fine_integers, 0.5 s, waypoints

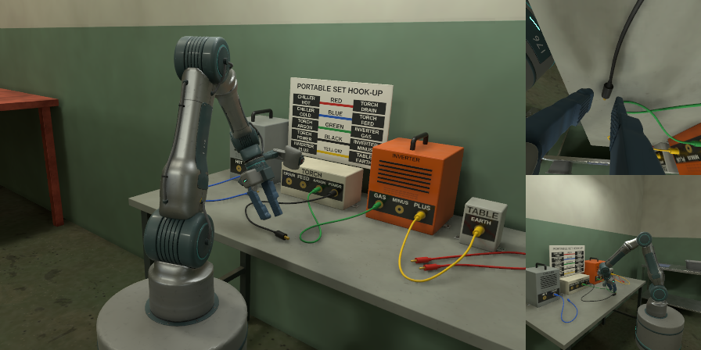R 429 -45 922, -9 -52 -85, 94 -33 10, 33. Base. Camera -656 -577 1405, 84 45 -29, 48 -88 2
42904,-4545,92169,22221,15266,-5296,3273,0,0,0

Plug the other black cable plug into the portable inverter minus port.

42339,-7503,86858,22278,15203,-5292,3273,-6,-3,0
